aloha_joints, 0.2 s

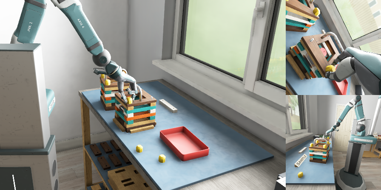R joints 75 13 138 -11 -24, 173 -426 173, -21 -16 -97, 55 -83 2, 11, tips 17 27 125, 15 64 125, 6 44 72. Torso joints 663. Base. Camera -1079 -396 714, 92 -7 -38, -6 -100 3
[1.313, 0.226, 2.409, -0.198, -0.411, 0.12, 0.017, 0.027, 0.125, 0.015, 0.064, 0.125, 0.006, 0.044, 0.072, 0.663, 0.000, 0.000, 0.000]

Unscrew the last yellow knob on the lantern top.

[1.321, 0.228, 2.390, -0.161, -0.310, 0.19, 0.016, 0.022, 0.125, 0.015, 0.070, 0.126, 0.006, 0.044, 0.073, 0.663, 0.000, 0.000, 0.000]
